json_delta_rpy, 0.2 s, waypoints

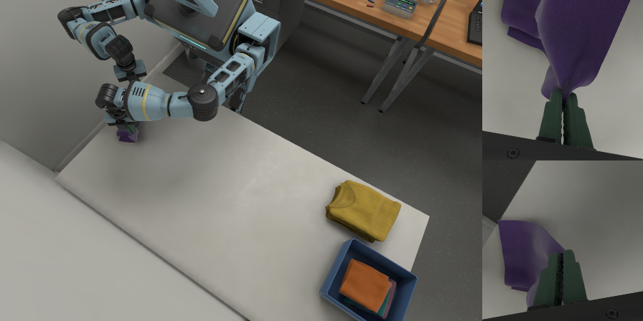R 388 -128 958, 0 0 -100, -78 62 0, 4. L 559 -15 947, -1 0 -100, -60 80 1, 5. Base. Camera 800 650 1898, -35 -22 -91, -54 84 1

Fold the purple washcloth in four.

{"right": {"position": {"x": 2.9, "y": 3.4, "z": 22.0}, "rotation": {"roll": 0.0, "pitch": 0.0, "yaw": 4.5}, "grip": 0.00}, "left": {"position": {"x": -13.6, "y": 28.9, "z": 23.0}, "rotation": {"roll": 0.1, "pitch": 0.5, "yaw": 7.5}, "grip": 0.00}, "base": {"forward": -0.1, "left": -0.1, "turn_left": 0.0}}
